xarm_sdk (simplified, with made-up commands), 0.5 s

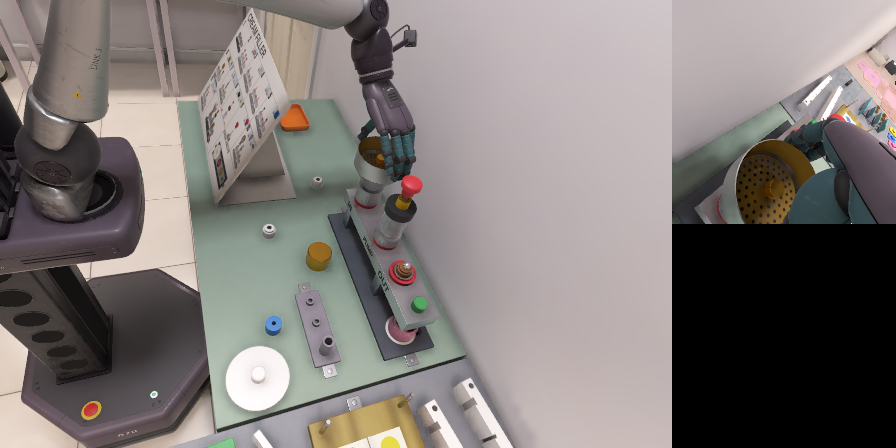R 605 -99 1036, 0 0 -100, 36 -93 0, 96, tips 15 -13 123, 21 105 124, 4 106 124, -12 106 121, -28 104 102. Base. Camera 258 -582 1476, 34 56 -75, 93 -31 19
arm.set_servo_cartesian([605.0, -98.7, 1035.8, -179.9, -0.3, 21.0])
arm.set_gripper_position(850)
arm.move_thumb(15.0, -12.8, 122.6)
arm.move_index(21.1, 105.3, 124.2)
arm.move_middle(4.3, 105.6, 124.4)
arm.move_ring(-12.3, 105.7, 120.6)
arm.move_little(-28.4, 104.2, 102.4)
base.move(0.0, 0.0, 0.0)

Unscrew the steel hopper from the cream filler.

arm.set_servo_cartesian([604.6, -98.4, 1035.6, -179.7, 0.0, 62.3])
arm.set_gripper_position(726)
arm.move_thumb(15.8, 24.8, 126.3)
arm.move_index(20.1, 81.1, 127.8)
arm.move_middle(4.1, 92.5, 125.7)
arm.move_ring(-12.2, 96.7, 121.3)
arm.move_little(-28.0, 96.6, 106.3)
base.move(0.0, -0.1, 0.0)
